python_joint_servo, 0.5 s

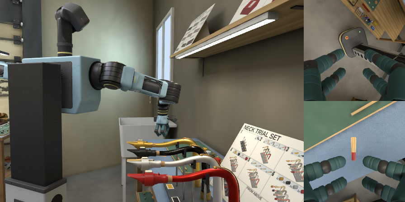R joints 69 45 -82 77 77 -81 -151, 540 -271 114, -1 0 -100, -100 -6 1, 22, tips 19 -19 109, 19 19 109, -19 19 109, -19 -19 109. L joints 63 112 -63 105 -51 94 -114, 300 448 316, -3 -49 -87, -32 -82 47, 31, tips 18 23 131, 19 -24 131, -19 -23 131, -19 23 131. Torso joints 824. Base. Camera -720 -755 427, 91 40 -7, 40 -92 1
right.servo_j([1.213, 0.782, -1.426, 1.349, 1.350, -1.413, -2.636])
right.gripper.move(0.022)
right.move_thumb(0.019, -0.019, 0.109)
right.move_index(0.019, 0.019, 0.109)
right.move_middle(-0.019, 0.019, 0.109)
right.move_ring(-0.019, -0.019, 0.109)
left.servo_j([1.108, 1.958, -1.108, 1.828, -0.897, 1.633, -1.985])
left.gripper.move(0.031)
left.move_thumb(0.018, 0.023, 0.131)
left.move_index(0.019, -0.024, 0.131)
left.move_middle(-0.019, -0.023, 0.131)
left.move_ring(-0.019, 0.023, 0.131)
torso.move(0.824)
base.move(0.000, 0.000, 0.000)

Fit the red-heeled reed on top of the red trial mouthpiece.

right.servo_j([1.110, 0.704, -1.476, 1.204, 1.310, -1.253, -2.679])
right.move_ring(-0.019, -0.020, 0.109)
left.servo_j([1.108, 1.959, -1.110, 1.829, -0.896, 1.631, -1.987])
left.move_thumb(0.018, 0.024, 0.131)
